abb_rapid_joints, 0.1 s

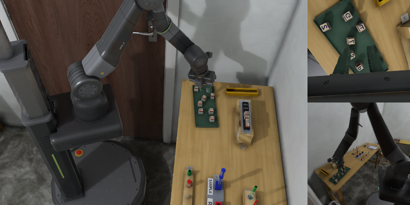R joints -5 45 98 -6 20 -37, 580 -29 99, 29 -1 -96, 70 -67 22, 31. Torso joints 508. Base. Camera 84 -934 1274, 16 60 -78, 96 -27 -1
MoveAbsJ [-4.8,45.1,98.1,-6.4,20.1,-37.0], vmax, fine, tool0;
g_MoveTo 30.7;
Set_torso [508.2];
Set_base [0.0,0.0,0.0];

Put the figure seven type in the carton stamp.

MoveAbsJ [-6.1,47.5,102.3,-12.8,11.4,-26.6], vmax, fine, tool0;
Set_base [-0.1,0.1,0.0];
